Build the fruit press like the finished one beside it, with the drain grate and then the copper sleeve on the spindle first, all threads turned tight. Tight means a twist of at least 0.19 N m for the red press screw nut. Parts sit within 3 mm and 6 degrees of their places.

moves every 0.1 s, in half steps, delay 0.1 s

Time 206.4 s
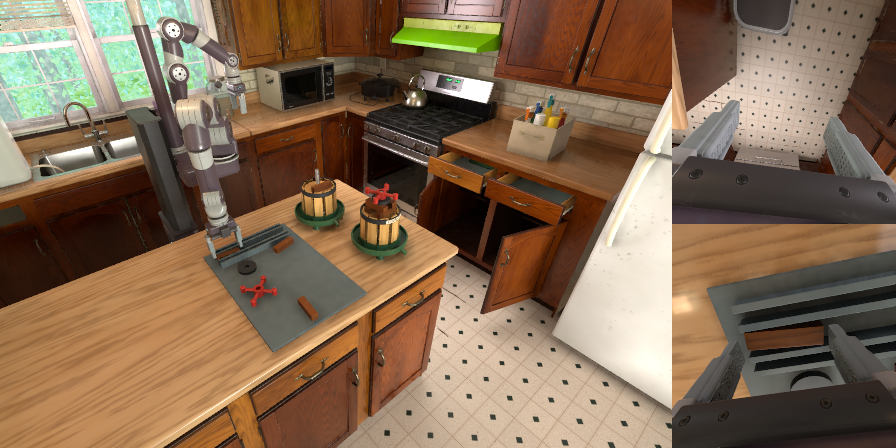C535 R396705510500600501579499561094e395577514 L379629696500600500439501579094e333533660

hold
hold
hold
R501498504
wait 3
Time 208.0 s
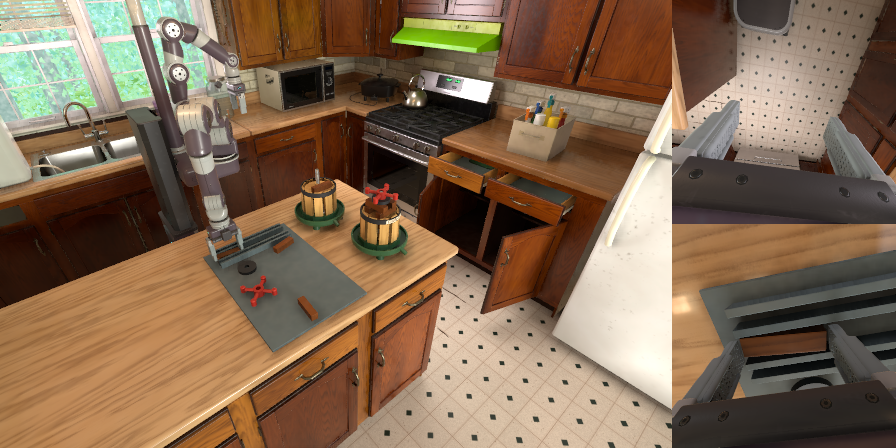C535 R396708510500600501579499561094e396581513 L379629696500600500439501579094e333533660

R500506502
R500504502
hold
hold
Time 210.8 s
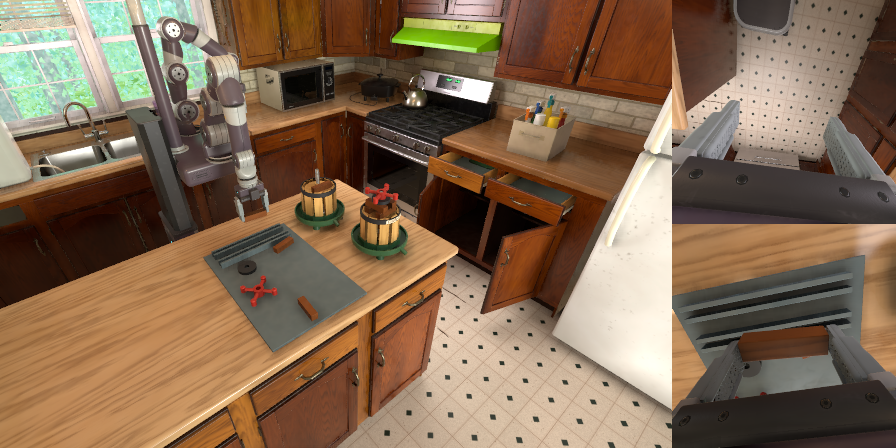C535 R422679532500600500580500560090e416552540 L379629696500600500439500579094e333533660

R569460567
R577460578e515476589 Le500500500
R575466586502500498500e510484584
R572472590e512492574
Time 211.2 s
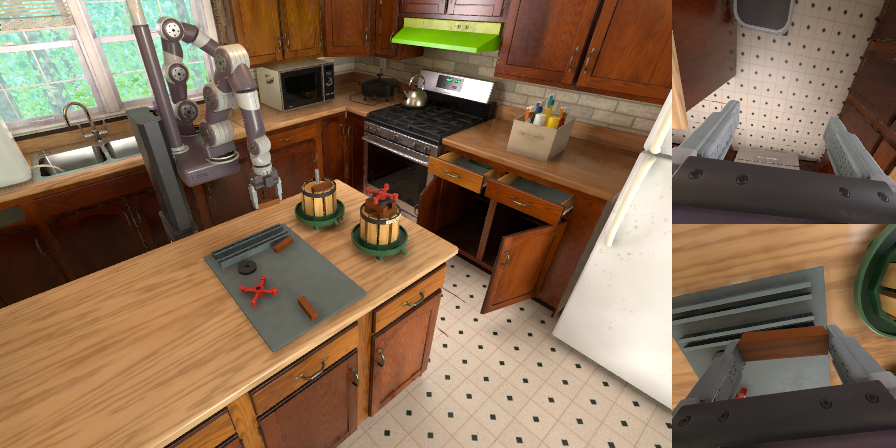C535 R436672544499600499580501560090e421547556 L380629696500600500439500579094e333533660

R572478590e518496565
R572486592e525500561
R571492596e530506558
R569496597e533510556
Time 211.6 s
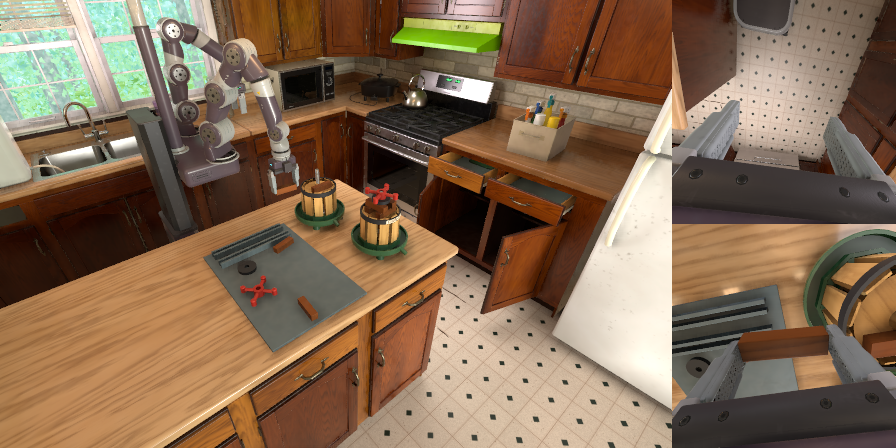C535 R451667563499600499580501560090e425546570 L379629696500600500439500579094e333534660

R565498596e532514552
R562498591e530518550
R558498580502502498500e527518543
R547500555e524516530
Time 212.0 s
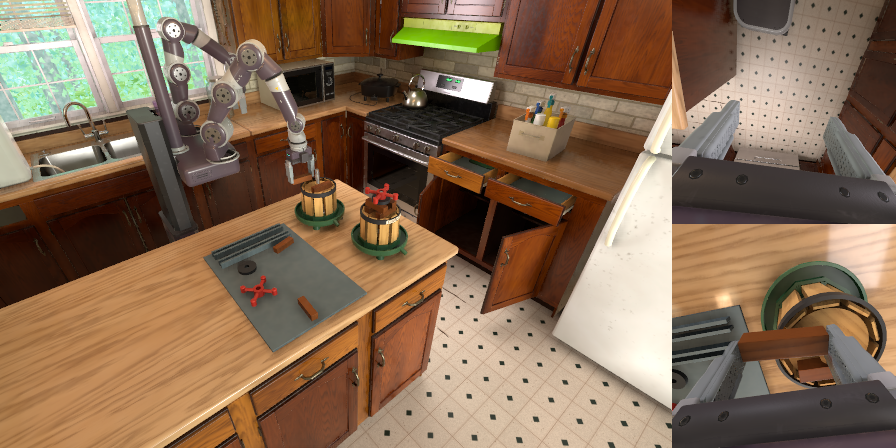C535 R465667582499600499580501560090e431548582 L380629696500600500439500579094e333534660

R537500529e519514515
R529502498e517512498
R525506481e517514489
R513514480500500500500e516514491
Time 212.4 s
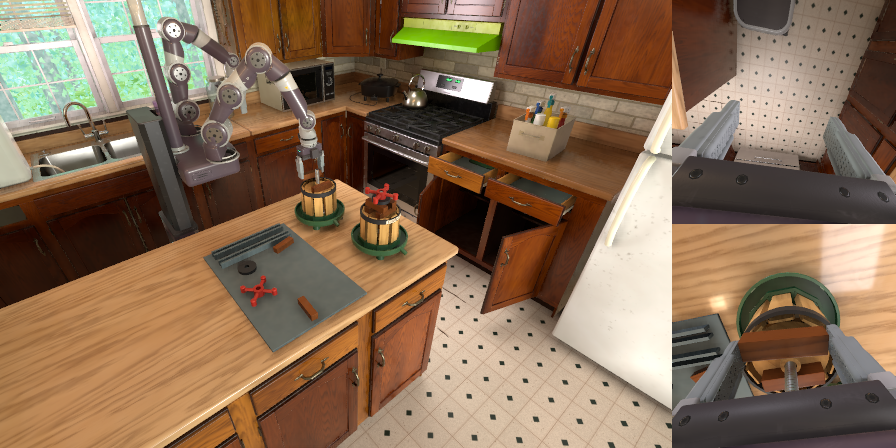C535 R474667589500600500580500560090e436551586 L380629696500600500439501579094e333533660

R504518491e515514497
R498512498e510508500
R498504502e504504501
Re500500500
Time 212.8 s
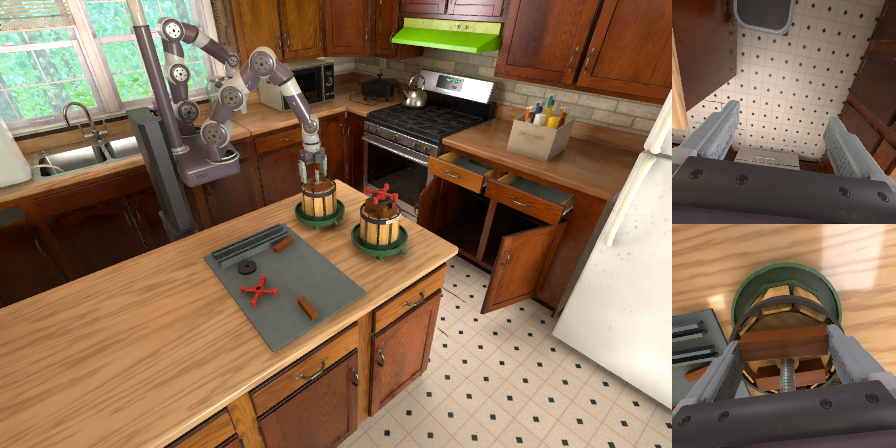C535 R476671587499600500580500560090e439554584 L380629696500600500439501579094e333534660

hold
hold
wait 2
R496498499
R495498497
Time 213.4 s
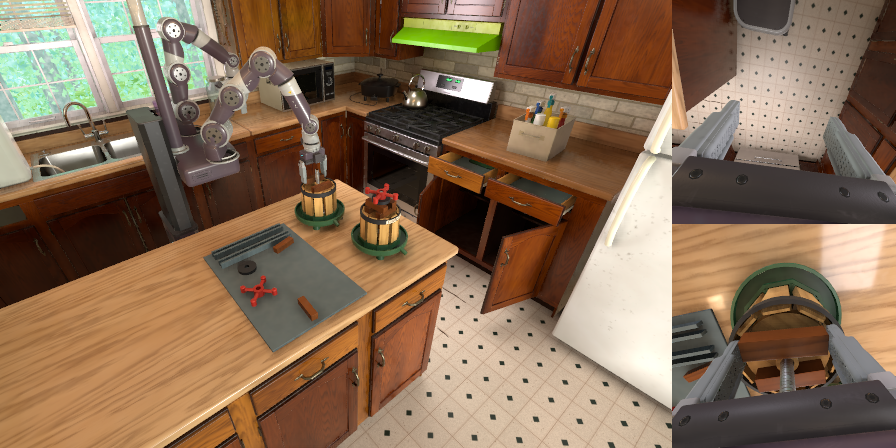C535 R476671587499600500580500560090e439554584 L380629696500600500439501579094e333534660

hold
hold
hold
hold
R498500498500494500500
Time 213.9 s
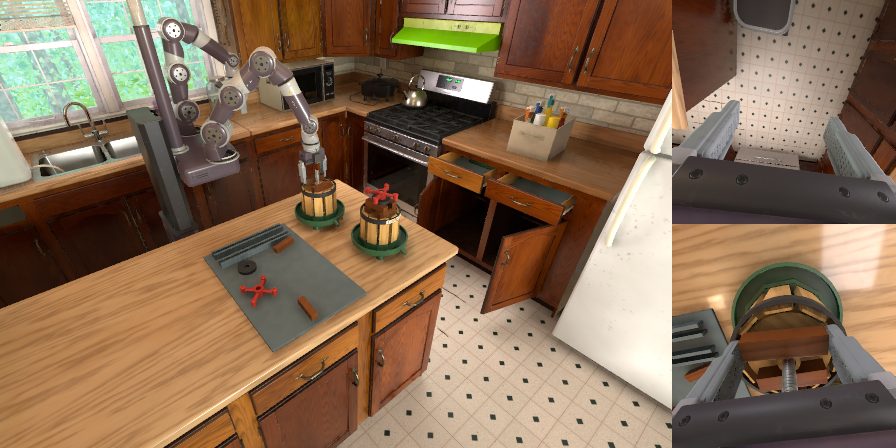C535 R475671587499600500580500560090e439554584 L380629696500600500439501579094e333534660

R501502496500490500500
R501504496500490500500
R499506496498492500500
R498508498
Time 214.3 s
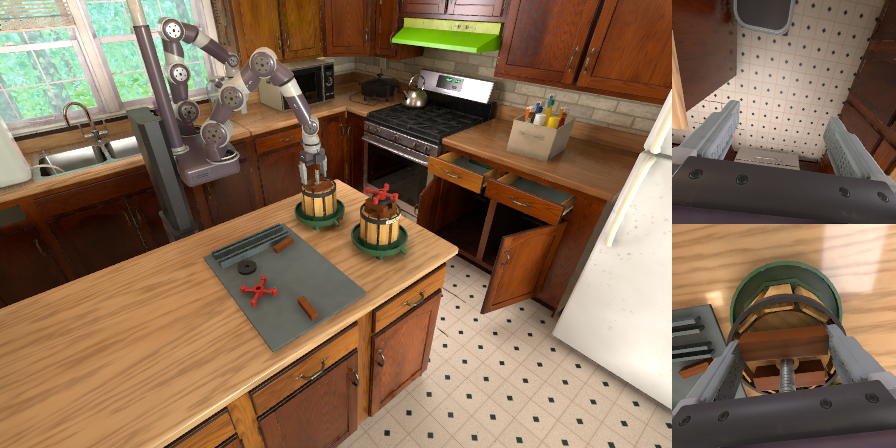C535 R476672586499600500577500564090e440555584 L380629696500600500439501579094e333534660

R498510500
R498508500
R498506500
hold
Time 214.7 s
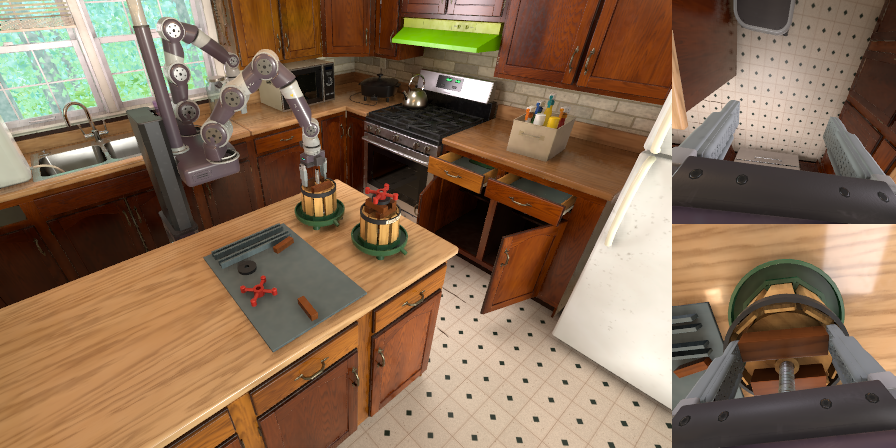C535 R476674586499600499576501565090e441556584 L380629696500600500439501579094e333534660

R498500500
hold
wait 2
R496498499500500500510
hold
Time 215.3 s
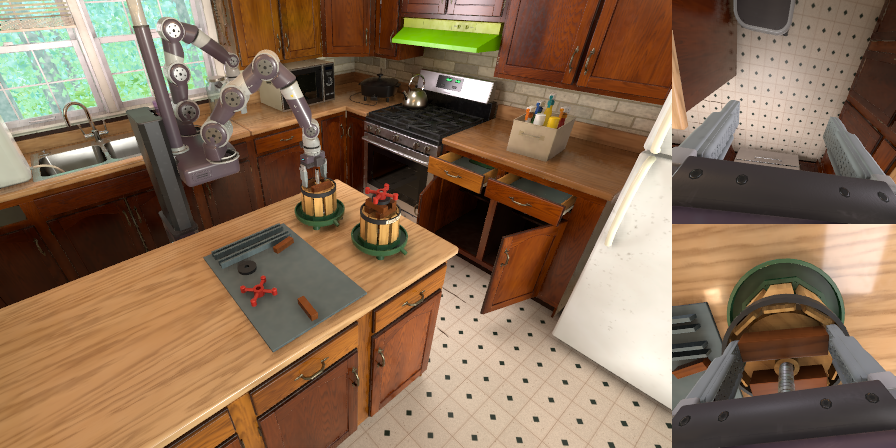C535 R476675586499600499576501565090e441557584 L380629696500600500439501579094e333534660

R498492500
R498478500
R498462500
R496450499
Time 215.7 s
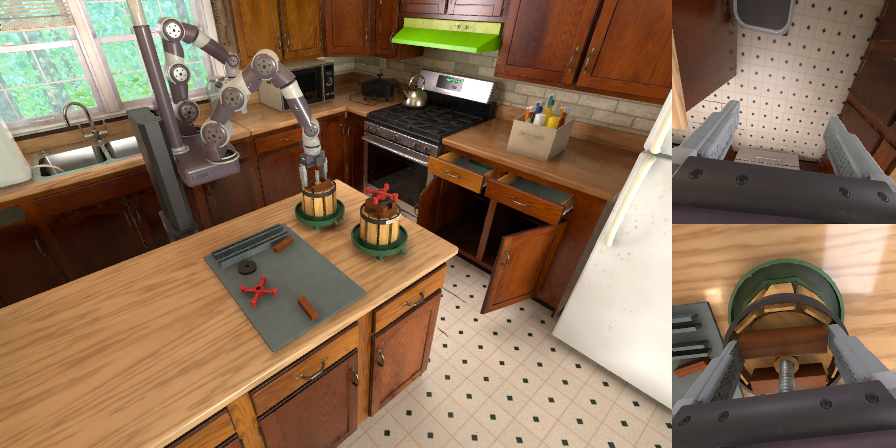C535 R476673586499600499576501565094e440556584 L380629696500600500439500579094e333534660

R497442497
R497442495498500498500
R498446483495502497500
R500452463491502494500
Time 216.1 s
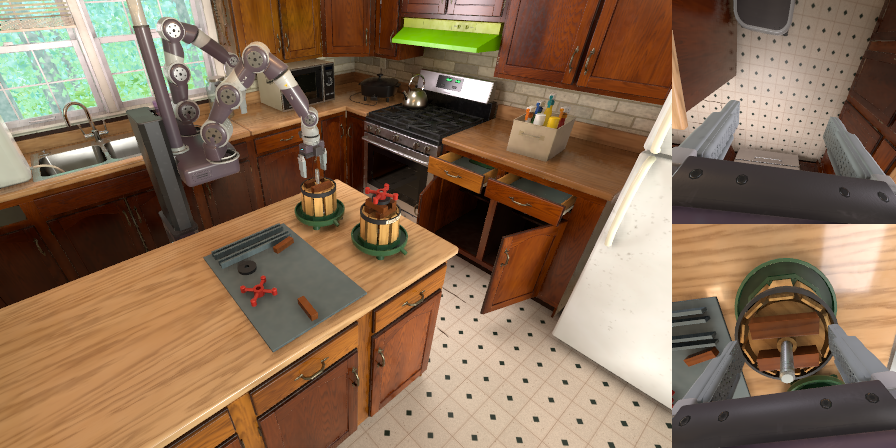C535 R476662585500600499576500565094e433549583 L380629696500600500439501579094e333534660

R502462437489502494500
R503472411489502494500
R503484392491502494500
R503492384491504494500
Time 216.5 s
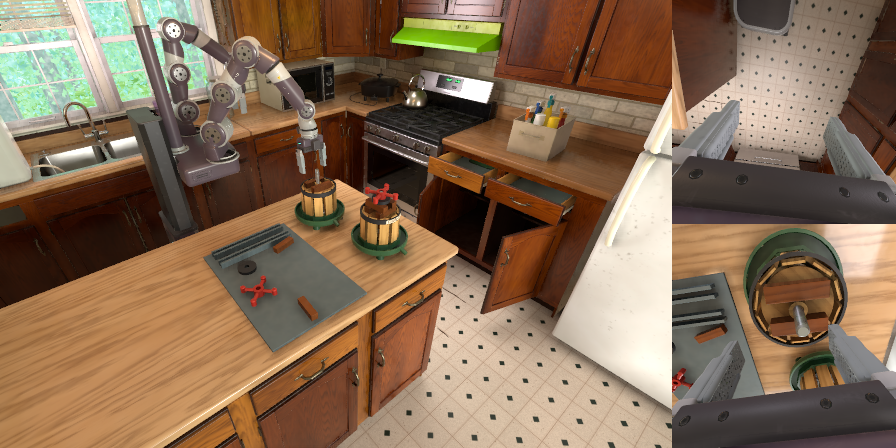C535 R477654573505600493577501564094e427545579 L380629696500600499439501579094e333534660

R502502382489504494500
R500510381489502494500
R499516383489502494500
R497522385491502496500
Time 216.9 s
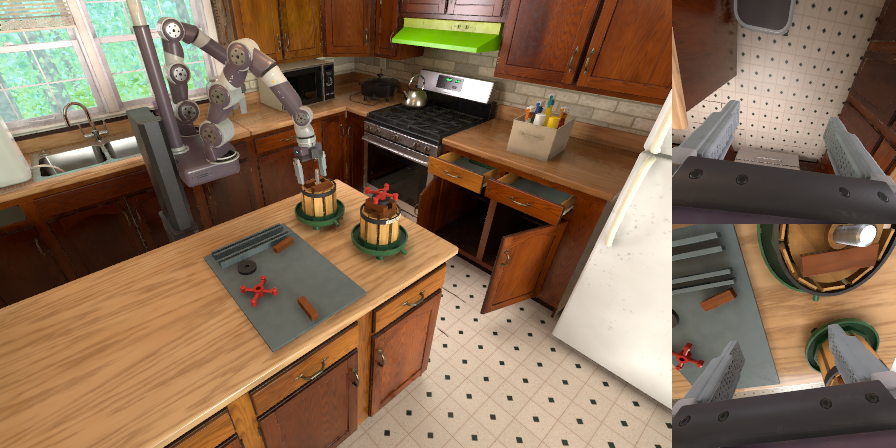C535 R478654549509599487578501562094e427546569 L380629696500600500439501579094e333534660

R495528384491504496500
R494532386491504494500
R494534388491502494500
R492536388493502494500
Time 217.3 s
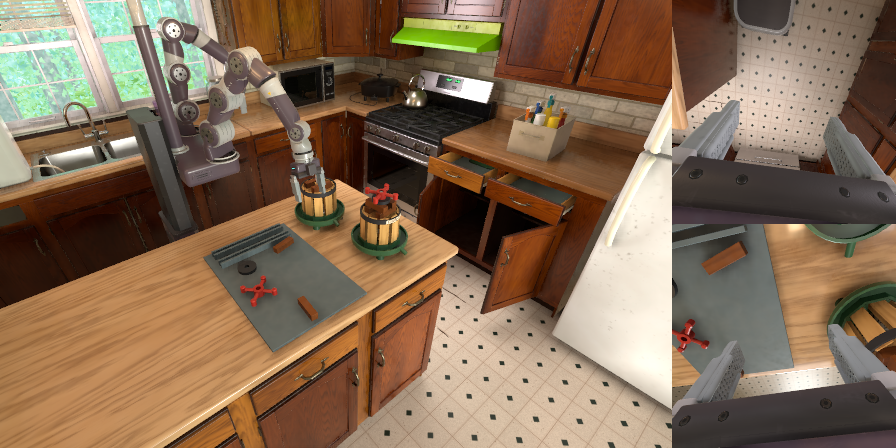C535 R477660524512598481580502561094e430551557 L380629696500600500439501579094e333534660

R492538390493502494500
R491540392493504494500
R491542393493504496500
R491544392493502496500
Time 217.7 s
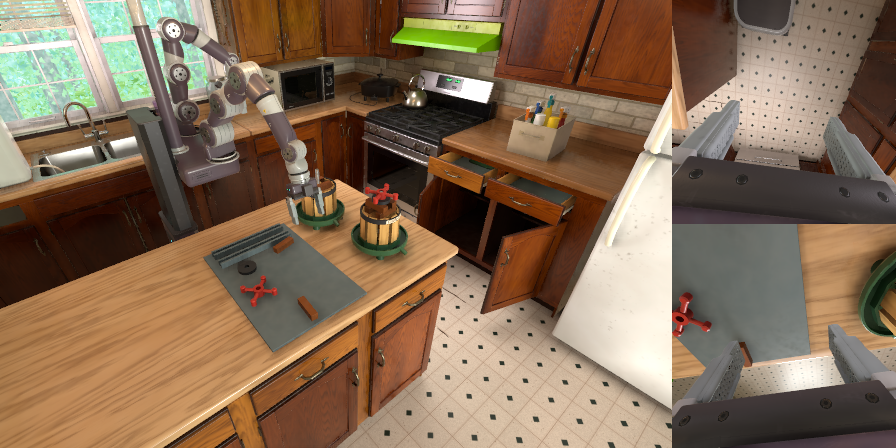C535 R476668501515596478581501559094e431560544 L380629696500600500439501579094e333534660

R493546392495502497500
R493548394495502497500
R490550395495502495460
R490550395497504495460
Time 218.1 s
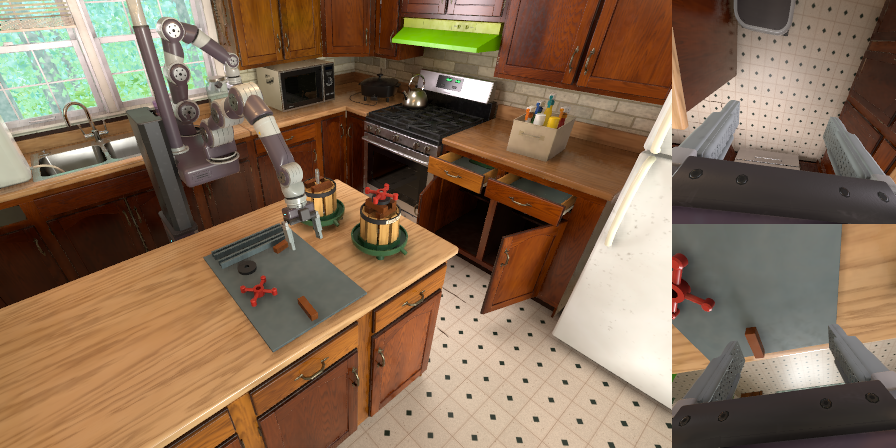C535 R475678479516595475582501558094e432574530 L380629696500600500439501579094e333534660

R490552397497504497470
R491556402497502497500
R492556414497502497500
R496552436
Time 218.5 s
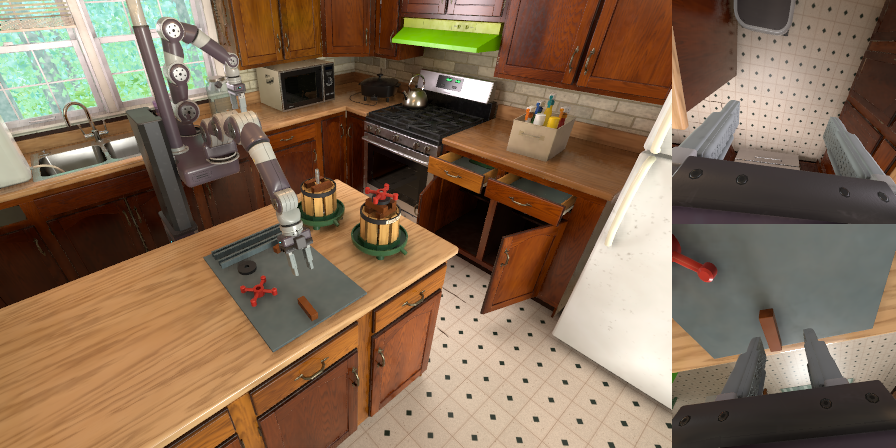C535 R473689457518595473583500556043e430593518 L380629696501600500439501579094e333534660

R496550460497502497500
R498550483
R498542498
R499528504
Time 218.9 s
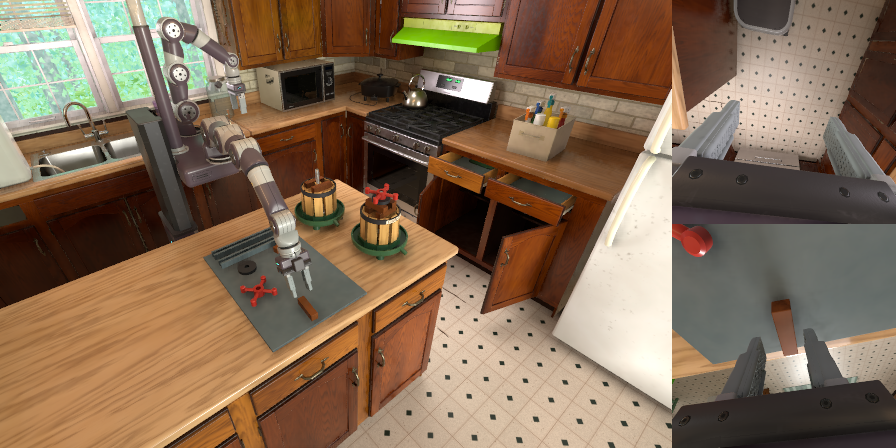C535 R472700447519594472583500555043e429610514 L380629696500600500439501579094e333534660

R500514502
R500504502500500500500
hold
hold
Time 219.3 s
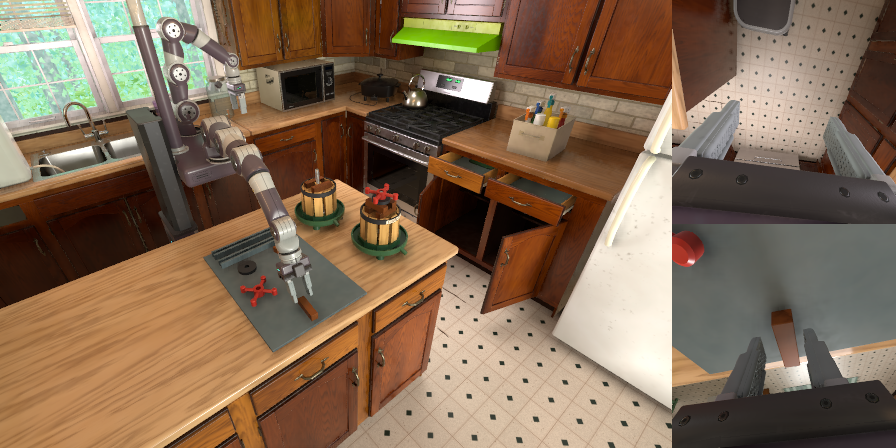C535 R472704447519594472583500555043e429615514 L380629696500600500439501579094e333534660

hold
hold
hold
R501498504
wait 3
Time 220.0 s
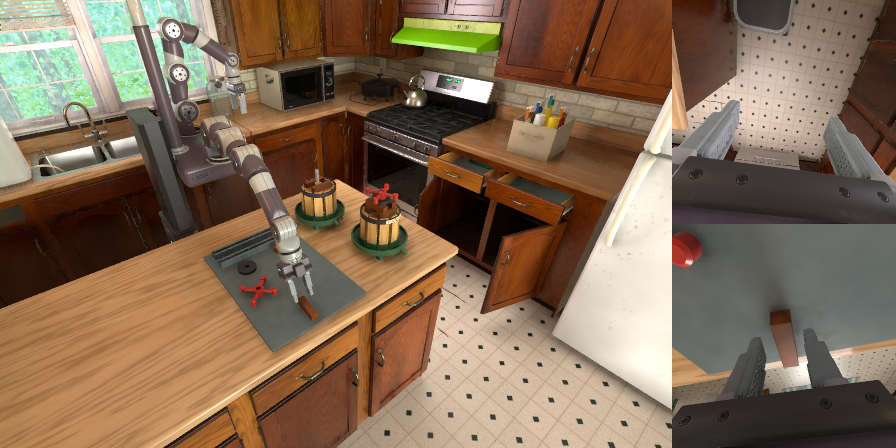C535 R473704447519594472583500555043e429614514 L380629696500600500439500579094e333534660

R497504503
R497512503
R498522502
R498528500
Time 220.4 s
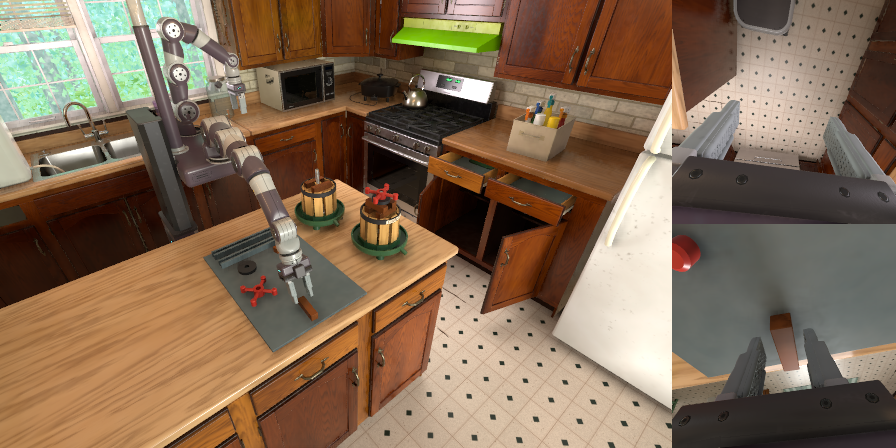C535 R473706448519594472583500555043e429616514 L379629696500600500439501579094e333534660

R500522502
R500512502
hold
hold
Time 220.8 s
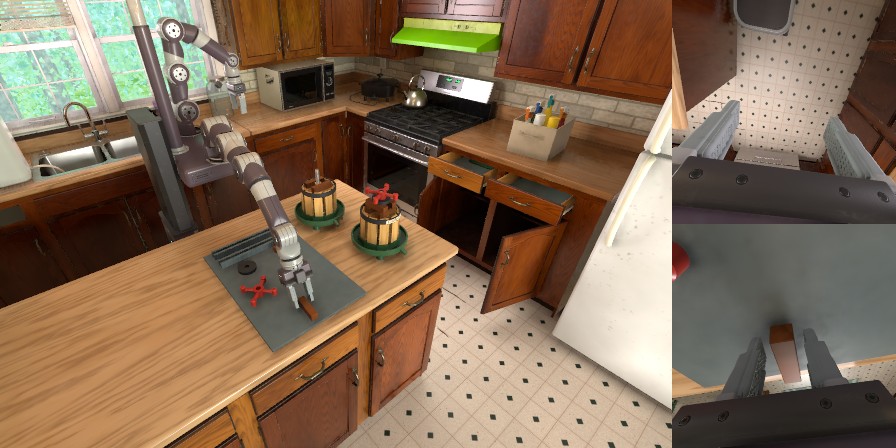C535 R473711447518594472583500555043e429621514 L380629696500600500439500579094e333534660

hold
R498498502500500500460
R500498502500500500460
R500496502500500500468
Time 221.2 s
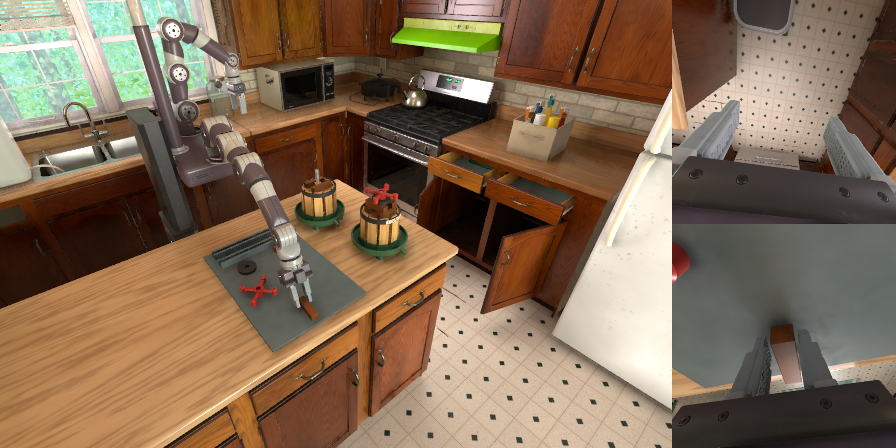C535 R473711447519594472583500555023e429622514 L379629696500600500439501579094e333534660

hold
hold
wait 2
R497490503
R497480503
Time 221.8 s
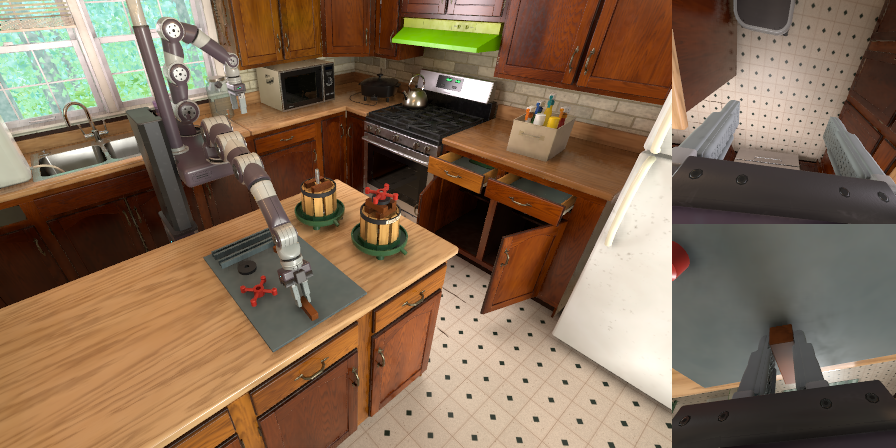C535 R473710447518594472583500555023e429622514 L380629696500600500439500579094e333534660

R499464504498500500500
R500452508
R501446525497500497500
R502444546495500495500
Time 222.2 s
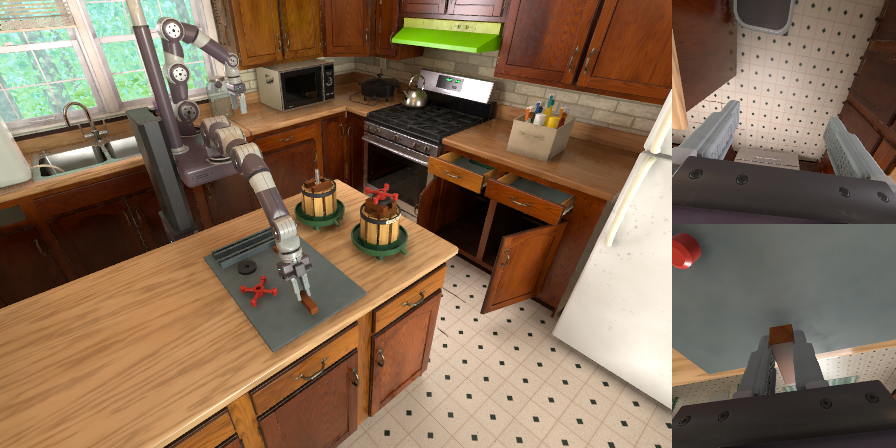C535 R473703448519594471583500555023e429613514 L380629696500600500439500579094e333534660

R505440571493498494500
R507438590493498494500
R507440600493500496500
R508444602493500496500
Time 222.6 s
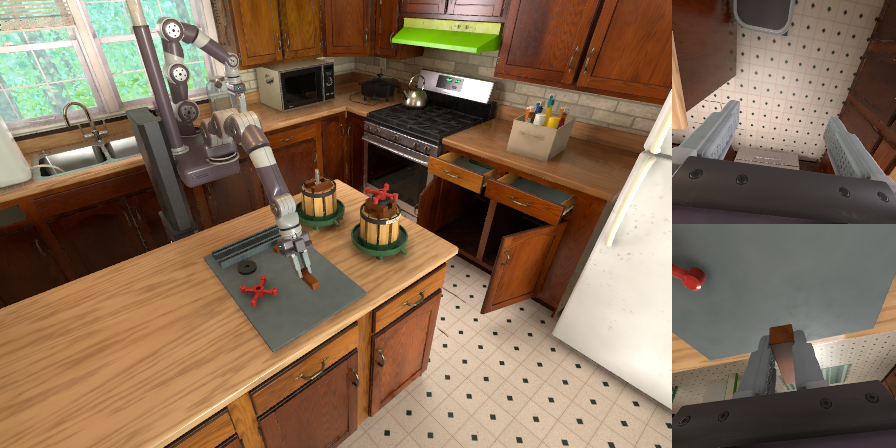C535 R474691463524591465583500556023e431590520 L379629696500600500439500579094e333534660

R510448603495498497500
R510450605497498497500
R505452608497498497500
R504454610497500497500
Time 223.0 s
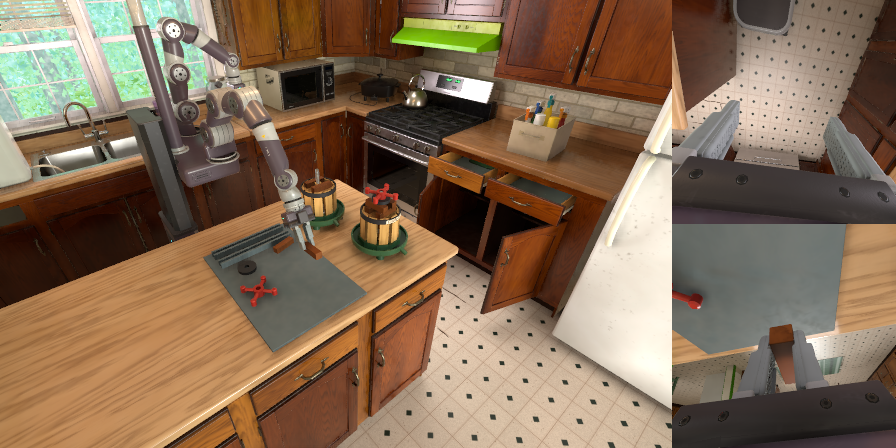C535 R476680484526589462582500557023e430575535 L380629696500600500439500579094e333534660

R503456609498500498500
R503458609498498500500
R502462611
R500464611
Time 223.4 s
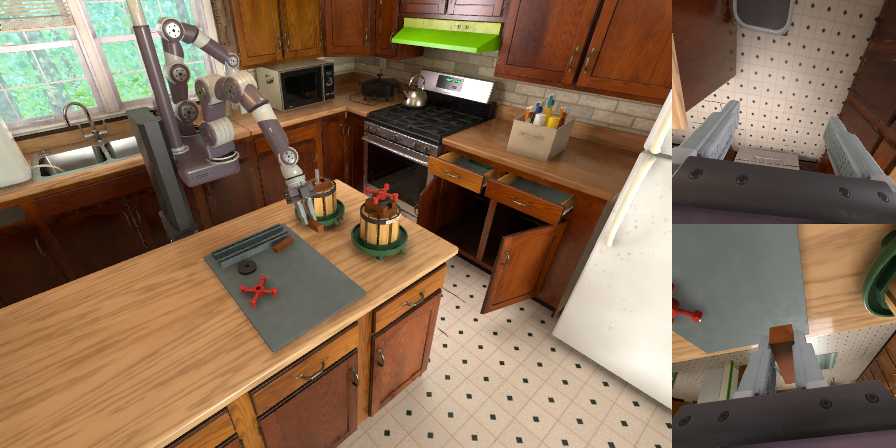C535 R477670507528587460582500557023e424569554 L380629696500600500439500579094e333534660

R496468612
R493472615502498500500e473472558
R491478617504498501500e485464550 Le502498502
R487482616505500503500e494462544 Le500500498
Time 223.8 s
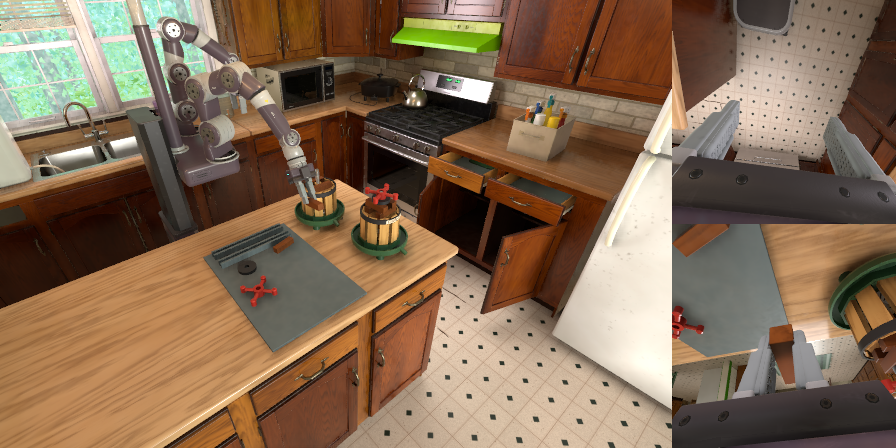C535 R476664531528587460581500558023e417563569 L380629696500600500439500579094e333533660

R483490615505500503500e501466541 Le498502498
R481496615505498503500e505468540 Le498500500
R478500616507498504500e507474541 Le500500500
R479500614509498506500
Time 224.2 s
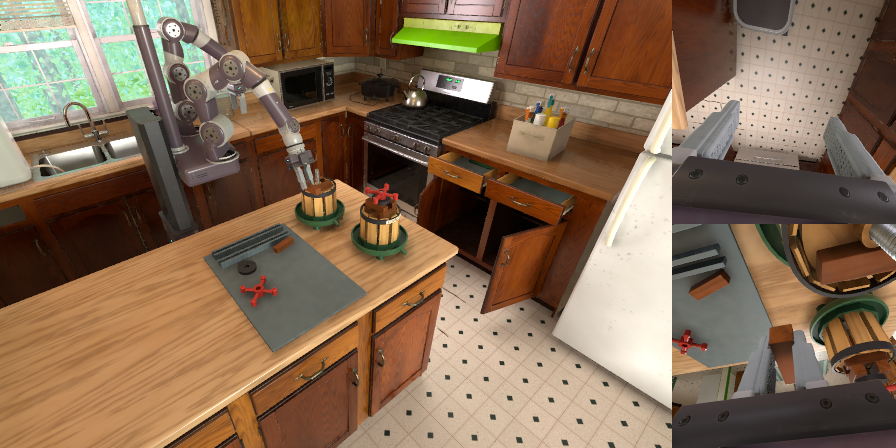C535 R472662555526589463581500559023e416556578 L380629696500600500439500579094e333533660

R480500608509498506500
R484502601509500506500
R492502580511500506500
R504502558511498506500
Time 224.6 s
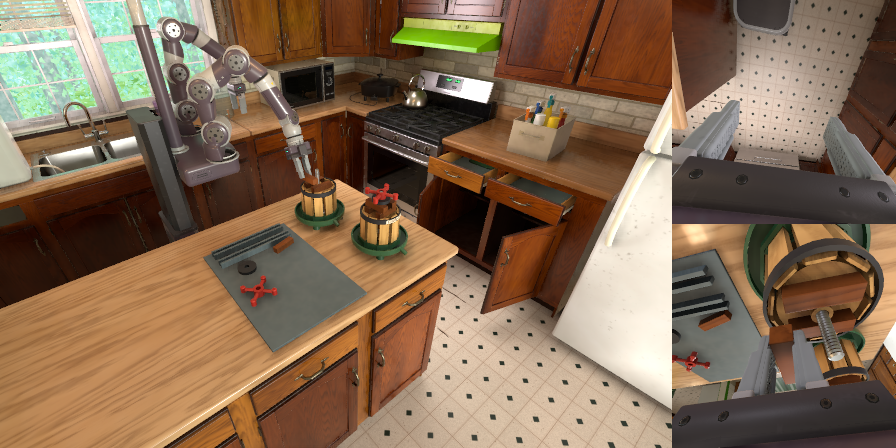C535 R468662577523592468581500559023e415553587 L380629696500600500439500579094e333533660

R510508531509498506500
R512516511507500506500
R506518499
R502512498
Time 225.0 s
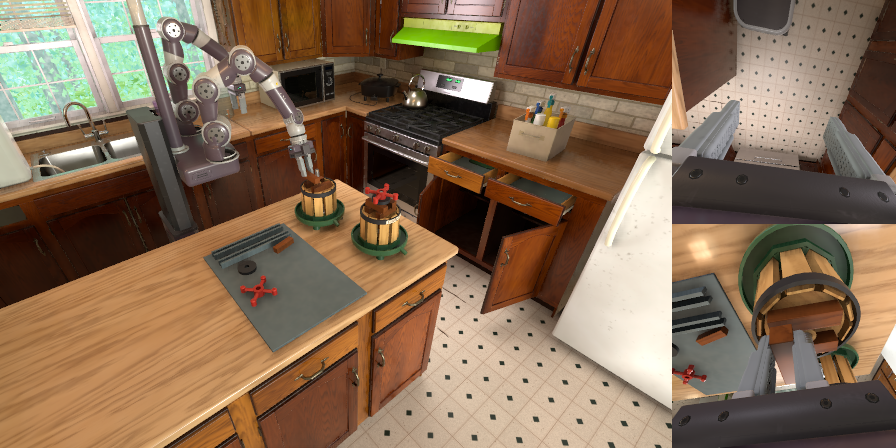C535 R470665582519595473581501559023e420553589 L380629696500600500439501579094e333533660

R500506500
hold
hold
hold
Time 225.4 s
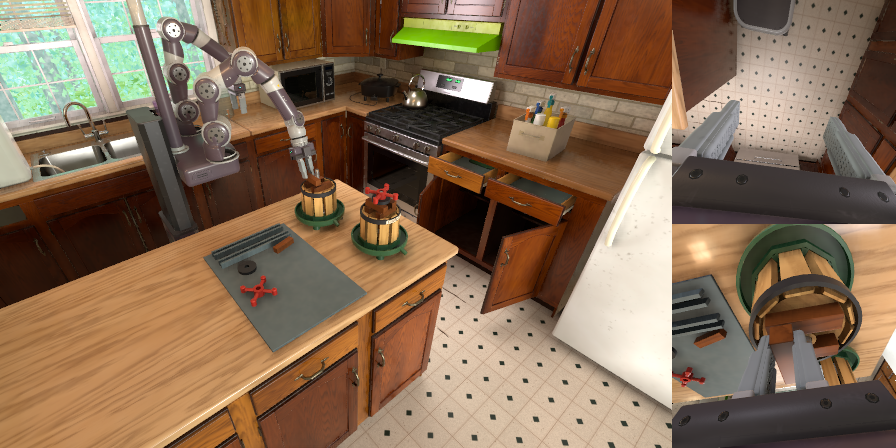C535 R471666582519595473581500559023e421554589 L380629696500600500439501579094e333533660

hold
hold
R497498497
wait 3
R498500500
R500504500500500498500
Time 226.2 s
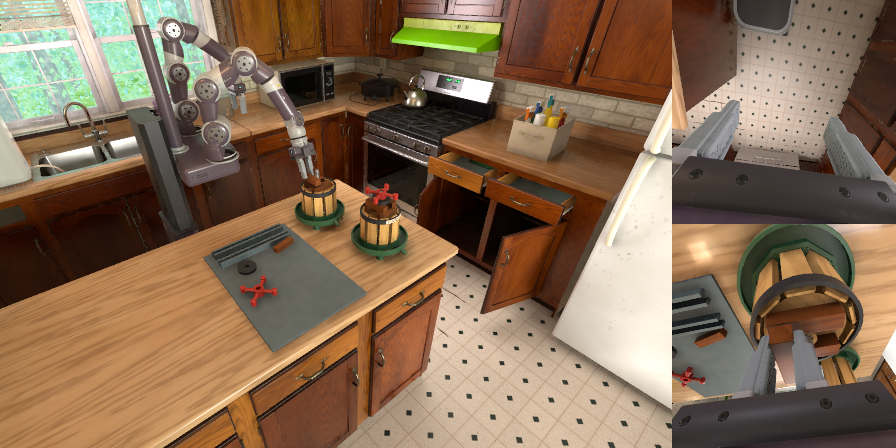C535 R470666582519595473581500559023e421554589 L380629696500600500439501579094e333533660

R502506500
R502508500
R500506502
R498504502
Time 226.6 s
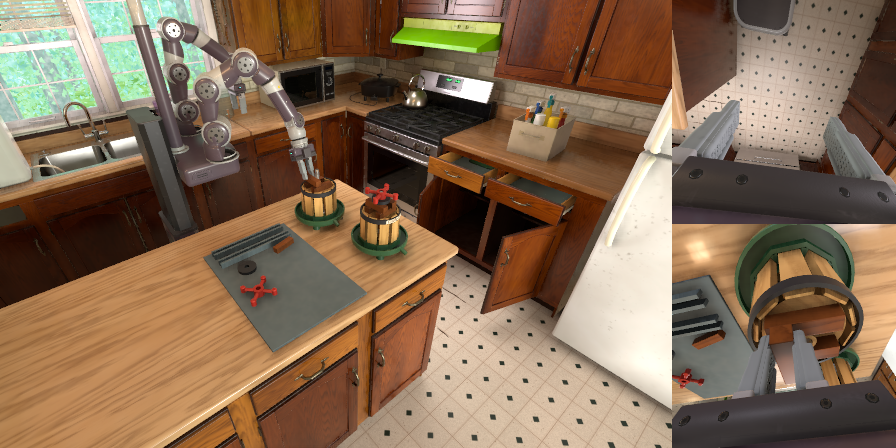C535 R471668582520594474581500559023e422556589 L380629696500600500439501579094e333533660

R498500500
hold
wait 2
R498498500500500500510
R498498500500500500509
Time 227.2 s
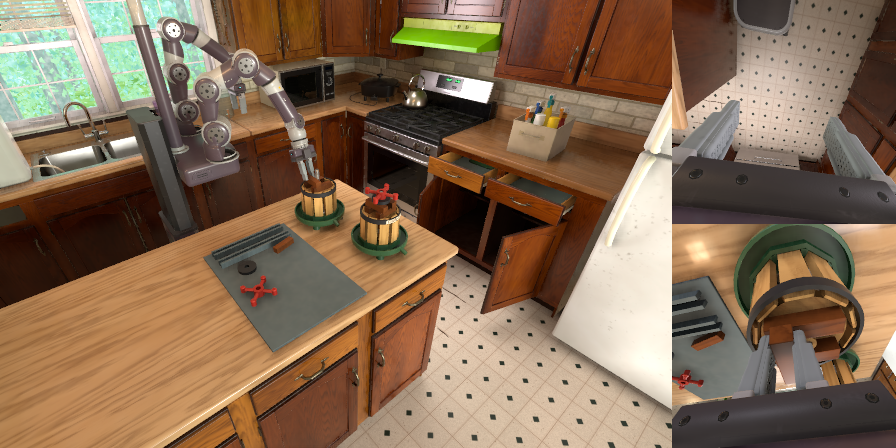C535 R471669582520594474581500559023e422556589 L380629696500600500439501579094e333533660

hold
hold
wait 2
R498492500
R498480500
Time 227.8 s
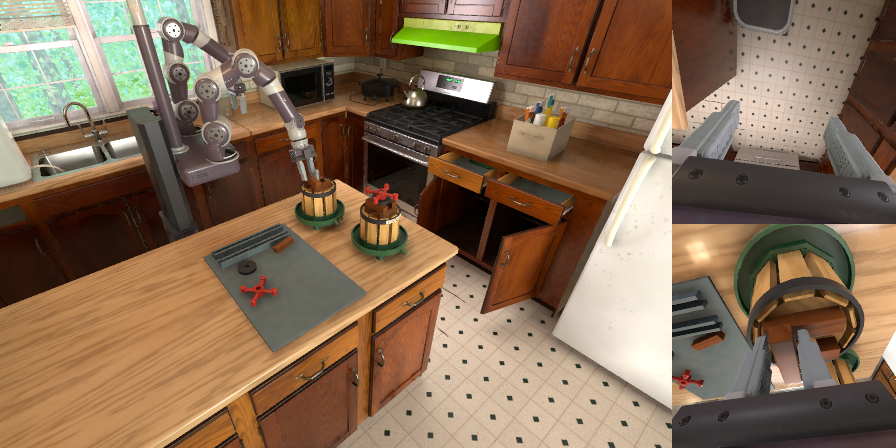C535 R471669582520594474581500559032e422556589 L380629696500600500439501579094e333533660

R498470500
R498464500
R492468500500502498500
R486478499503508497500
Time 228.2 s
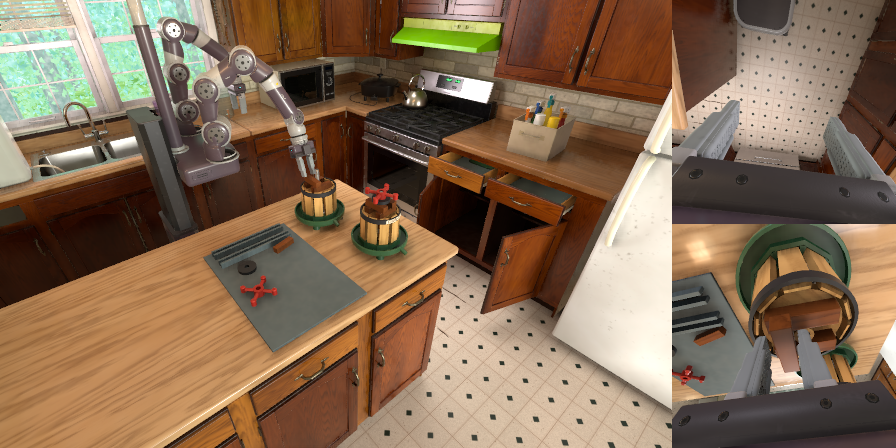C535 R471663582520594474580500559032e419553589 L380629696500600500439501579094e333533660

R482486488505518495500
R483494464508530493500
R485498437510538494500
R486500413510540492500
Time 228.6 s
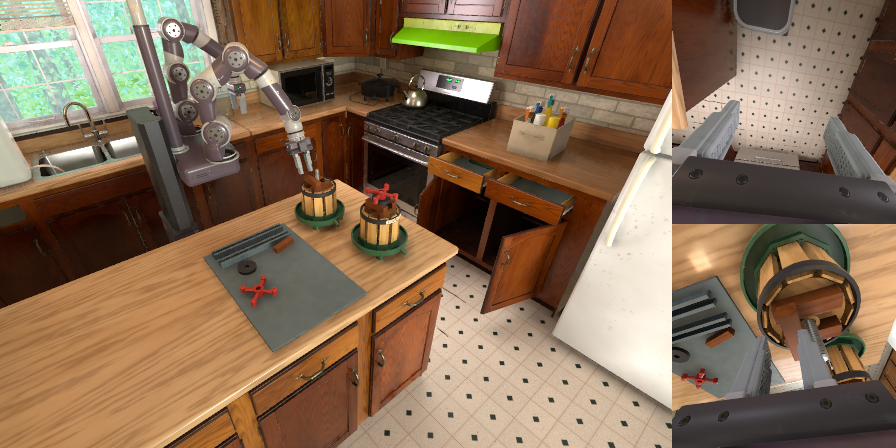C535 R468660579520595475587495549032e415550586 L380629696500600500439501579094e333533660

R486502398512540492500
R478512395511540494500
R473522398511540496500
R466536402513542497500
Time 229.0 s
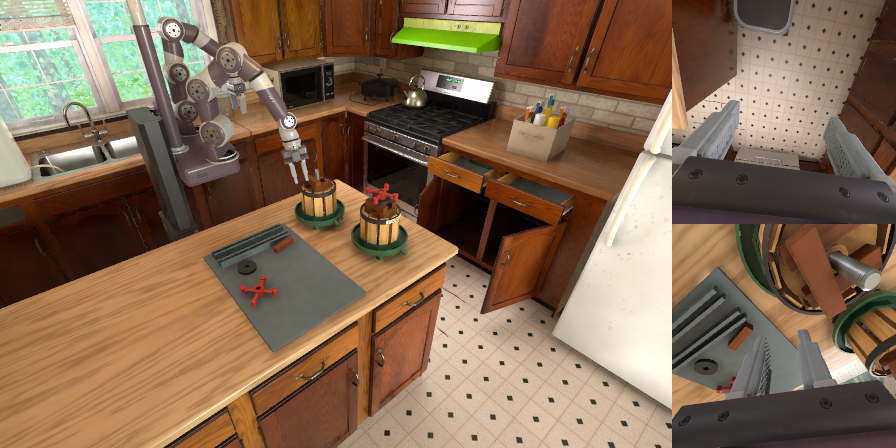C535 R465662559518596478597487520032e415550578 L380629696500600500439501579094e333533660

R459546409513542497512
R454556412513542499500
R451564417514542501500
R450568421516542503500
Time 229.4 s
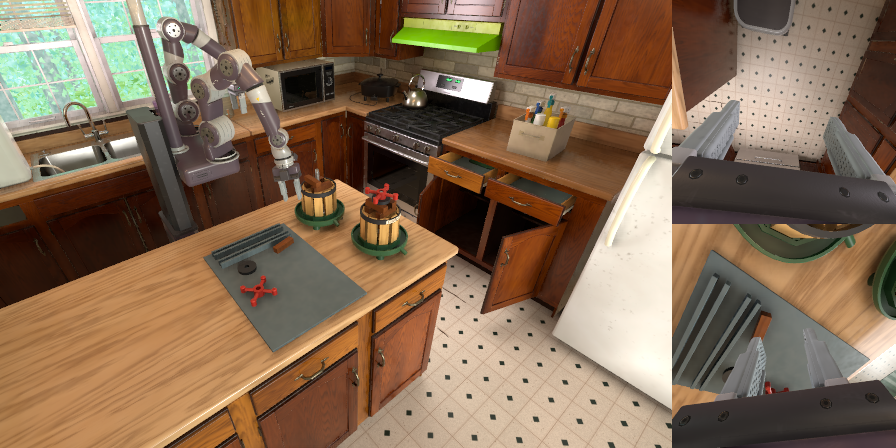C535 R457671540513598483598485489044e419554565 L380629696501600499439501579094e333533660

R449572425516542503500e532546403 Le500500500
R452574430515542505500e524554403
R456574439515540507500e516562411 Le502498502
R467570456512538509500
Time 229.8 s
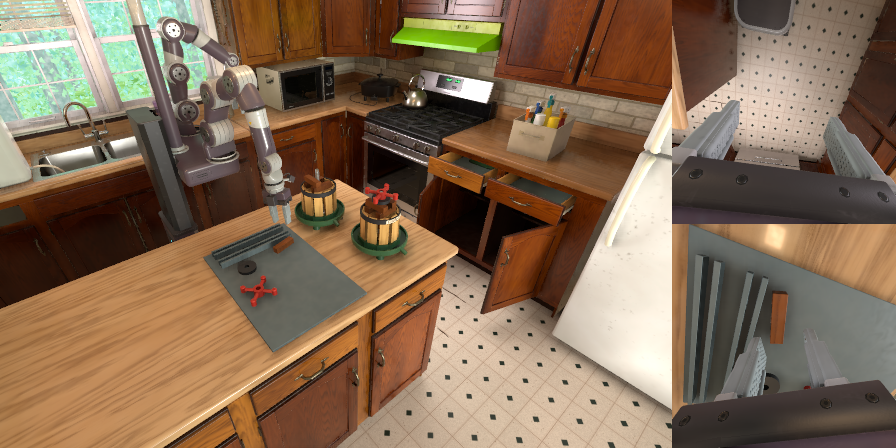C535 R447687525506600493590491458044e426564544 L380629696501600500439501579094e333533660

R479564475510530508500
R490556492507518506500
R496542499502508502500
R497524503
